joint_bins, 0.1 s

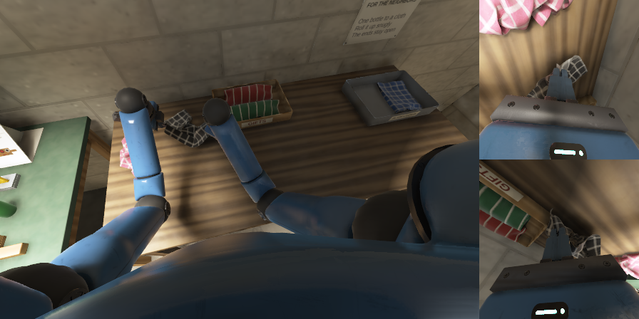R joints -27 21 110 -12 -107 -29, 558 -19 126, 44 1 -90, -70 63 -33, 3. L joints -1 26 102 -1 -105 -100, 632 212 125, 39 1 -92, 90 -19 39, 3. Torso joints 628. Base. Camera 94 -12 716, 47 -9 -88, -19 -98 0

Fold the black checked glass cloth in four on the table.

130 125 135 127 128 113 10 128 124 138 128 128 132 10 128 128 128 128
